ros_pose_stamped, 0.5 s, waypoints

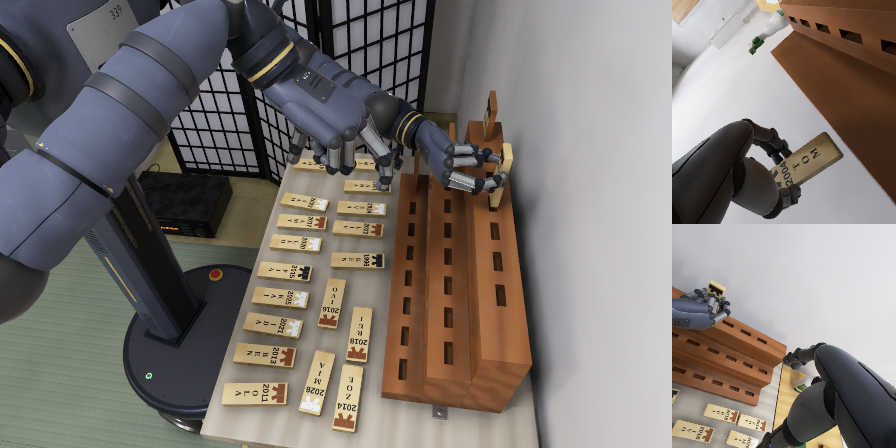R 540 -102 1205, 0 -1 -100, 100 0 0, 96, tips 15 -12 123, 24 105 124, 6 106 125, -10 40 67, -21 39 59. L 727 108 1071, 98 19 0, -19 98 3, 30, tips 15 -25 124, 24 -70 125, 7 -70 125, -10 -43 56, -22 -41 51. Base. Camera 708 -489 1585, -27 60 -76, 93 36 -5
right_pose: {position: {x: 0.5405, y: -0.1022, z: 1.2052}, orientation: {x: 0.707, y: 0.707, z: -0.003, w: 0.001}}
right_gripper: {position: 0.0960}
right_thumb: {thumb_x: 0.0150, thumb_y: -0.0123, thumb_z: 0.1230}
right_index: {index_x: 0.0237, index_y: 0.1054, index_z: 0.1243}
right_middle: {middle_x: 0.0061, middle_y: 0.1063, middle_z: 0.1253}
right_ring: {ring_x: -0.0102, ring_y: 0.0403, ring_z: 0.0667}
right_little: {little_x: -0.0211, little_y: 0.0388, little_z: 0.0594}
left_pose: {position: {x: 0.7269, y: 0.1082, z: 1.0705}, orientation: {x: -0.059, y: 0.705, z: 0.078, w: 0.702}}
left_gripper: {position: 0.0301}
left_thumb: {thumb_x: 0.0152, thumb_y: -0.0251, thumb_z: 0.1241}
left_index: {index_x: 0.0237, index_y: -0.0703, index_z: 0.1251}
left_middle: {middle_x: 0.0069, middle_y: -0.0700, middle_z: 0.1250}
left_ring: {ring_x: -0.0104, ring_y: -0.0430, ring_z: 0.0558}
left_little: {little_x: -0.0219, little_y: -0.0415, little_z: 0.0507}
base: {forward: 0.0000, left: 0.0000, turn_left: 0.000}

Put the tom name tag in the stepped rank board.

right_pose: {position: {x: 0.5404, y: -0.1022, z: 1.2052}, orientation: {x: 0.707, y: 0.707, z: -0.002, w: 0.000}}
right_thumb: {thumb_x: 0.0149, thumb_y: -0.0120, thumb_z: 0.1231}
right_index: {index_x: 0.0238, index_y: 0.1054, index_z: 0.1243}
right_middle: {middle_x: 0.0054, middle_y: 0.1063, middle_z: 0.1253}
right_ring: {ring_x: -0.0102, ring_y: 0.0404, ring_z: 0.0662}
right_little: {little_x: -0.0208, little_y: 0.0388, little_z: 0.0594}
left_pose: {position: {x: 0.7263, y: 0.1092, z: 1.0653}, orientation: {x: -0.063, y: 0.705, z: 0.081, w: 0.701}}
left_gripper: {position: 0.0154}
left_thumb: {thumb_x: 0.0181, thumb_y: -0.0541, thumb_z: 0.1139}
left_index: {index_x: 0.0224, index_y: -0.0559, index_z: 0.1213}
left_middle: {middle_x: 0.0053, middle_y: -0.0553, middle_z: 0.1191}
left_ring: {ring_x: -0.0101, ring_y: -0.0424, ring_z: 0.0559}
left_little: {little_x: -0.0212, little_y: -0.0406, little_z: 0.0512}
